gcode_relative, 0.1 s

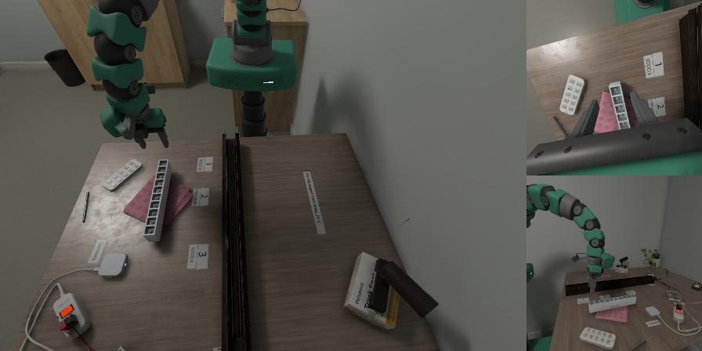R 547 -269 895, -13 -2 -99, -11 99 -1, 56. Camera 1055 55 1417, -61 1 -79, -2 100 3

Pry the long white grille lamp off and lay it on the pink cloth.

M2
